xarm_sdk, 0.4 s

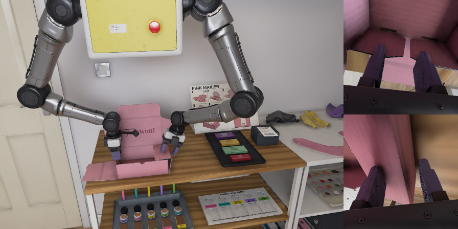R 153 -87 82, -4 37 -93, 10 -92 -37, 50. L 142 157 82, 9 1 -100, -99 -11 -9, 43. Base. Camera -875 -98 677, 93 -1 -37, -2 -100 -3
right.set_servo_cartesian([153.3, -87.3, 82.1, -158.2, -0.1, 6.0])
right.set_gripper_position(453)
left.set_servo_cartesian([142.3, 156.8, 82.2, -175.0, -0.2, -83.9])
left.set_gripper_position(389)
base.move(0.0, 0.0, 0.0)

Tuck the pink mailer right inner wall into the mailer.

right.set_servo_cartesian([150.7, -64.8, 79.6, -175.3, -0.1, 6.0])
left.set_servo_cartesian([141.4, 157.5, 80.0, -175.0, -0.1, -83.8])
left.set_gripper_position(391)
base.move(0.0, -0.2, 0.0)
